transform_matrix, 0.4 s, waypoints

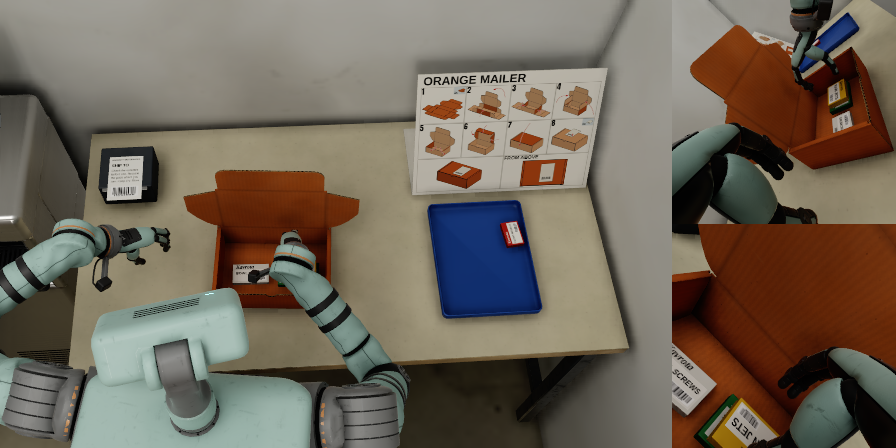R 459 -82 95, 0 0 -100, 100 6 0, 55, tips 13 6 104, 18 73 105, 3 74 105. L 416 190 167, 9 -11 -99, -61 78 -14, 39, tips 13 -13 105, 18 -65 105, 4 -66 105. Base. Camera -238 -185 1572, 47 1 -88, 6 -100 3
right matrix: -0.060 0.998 0.001 0.459 0.998 0.060 0.001 -0.082 0.001 0.001 -1.000 0.095; gripper: 0.055; thumb: 0.013 0.006 0.104; index: 0.018 0.073 0.105; middle: 0.003 0.074 0.105
left matrix: -0.785 -0.614 0.088 0.416 -0.620 0.777 -0.111 0.190 0.000 -0.142 -0.990 0.167; gripper: 0.039; thumb: 0.013 -0.013 0.105; index: 0.018 -0.065 0.105; middle: 0.004 -0.066 0.105
base: 0.000 0.000 0.000

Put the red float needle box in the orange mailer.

right matrix: -0.085 0.996 0.010 0.461 0.993 0.086 -0.081 -0.167 -0.081 0.003 -0.997 0.129; gripper: 0.074; thumb: 0.013 -0.004 0.104; index: 0.018 0.083 0.105; middle: 0.003 0.083 0.105
left matrix: -0.785 -0.614 0.088 0.417 -0.620 0.777 -0.110 0.190 -0.001 -0.141 -0.990 0.167; gripper: 0.040; thumb: 0.012 -0.013 0.104
